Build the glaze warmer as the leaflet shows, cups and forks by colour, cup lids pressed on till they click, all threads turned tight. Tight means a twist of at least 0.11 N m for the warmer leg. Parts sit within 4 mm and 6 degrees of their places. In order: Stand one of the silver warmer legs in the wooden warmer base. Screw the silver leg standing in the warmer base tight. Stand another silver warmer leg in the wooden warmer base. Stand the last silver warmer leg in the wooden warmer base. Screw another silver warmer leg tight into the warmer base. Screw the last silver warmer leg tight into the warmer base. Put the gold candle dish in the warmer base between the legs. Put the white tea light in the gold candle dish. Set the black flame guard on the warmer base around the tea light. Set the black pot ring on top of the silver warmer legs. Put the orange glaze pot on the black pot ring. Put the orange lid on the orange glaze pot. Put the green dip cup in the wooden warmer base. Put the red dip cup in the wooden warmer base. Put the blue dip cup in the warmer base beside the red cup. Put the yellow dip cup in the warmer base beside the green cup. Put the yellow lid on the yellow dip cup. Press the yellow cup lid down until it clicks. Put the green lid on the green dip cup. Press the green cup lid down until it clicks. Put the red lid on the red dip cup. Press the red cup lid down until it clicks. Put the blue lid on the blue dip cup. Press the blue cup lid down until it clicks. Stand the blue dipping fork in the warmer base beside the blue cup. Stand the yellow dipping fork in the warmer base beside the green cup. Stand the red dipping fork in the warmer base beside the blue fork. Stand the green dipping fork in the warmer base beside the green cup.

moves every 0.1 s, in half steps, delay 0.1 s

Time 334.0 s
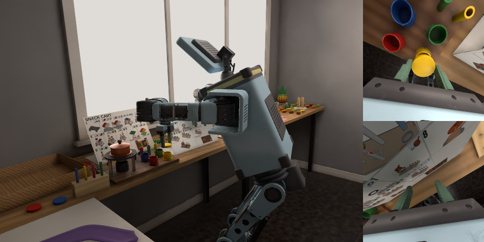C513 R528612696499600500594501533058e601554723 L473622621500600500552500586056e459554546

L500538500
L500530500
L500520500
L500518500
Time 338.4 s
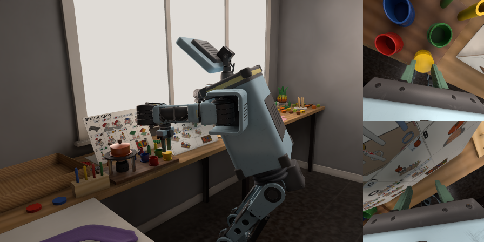C513 R528612696499600500594501533058e601554723 L472627621501600500552500586040e460559547

L502486499
hold
L498500501
hold
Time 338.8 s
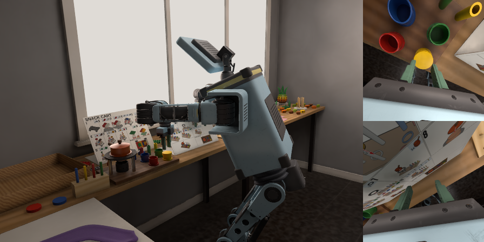C513 R528612696499600500594501533058e601554723 L473624621501600500552500586040e459557546

hold
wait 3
R513498514499500498500 L495488489500498500500
R528496529497500499503 L490476474500494500500e493478470
R546492545497502499500 L479478448501488502500e490476448
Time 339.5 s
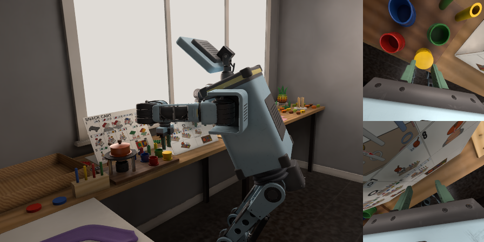C513 R529611697500600500594500533058e602554723 L472623620501600500551500586040e459556545

R561490558497502497500 L471486425500482500500
R570488567495502498500 L462496410500480500500
R571488571495502498500 L460500406498478501500
R572488573495502498500 L462504405497480499500
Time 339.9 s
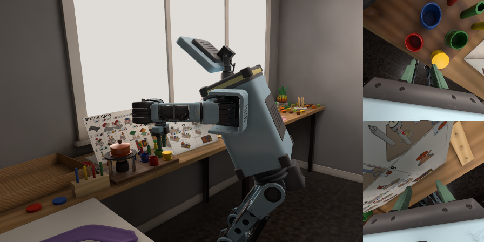C513 R541609709501600496595501532061e618554720 L466620605500600500541500591040e457553529

R570490574497504497508e558508474 L462506405499482498500e508496405
R568492577497508497500e547510477 L459508404500482500500e514496404
R558496581497512499510e534508483 L460506406500482500500e520500408
R543506586499518498500 L461506408498482501500e524500417
